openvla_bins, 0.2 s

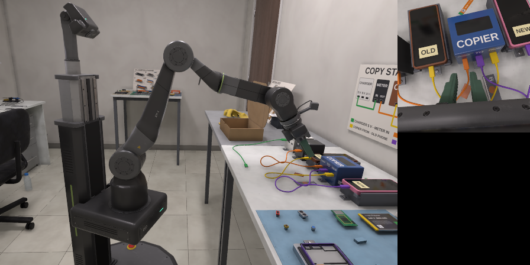R 389 70 877, 53 82 20, -7 28 -96, 21. Base. Camera 382, 4 -96 -27

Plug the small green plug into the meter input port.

107 124 137 126 166 140 48 128 128 128
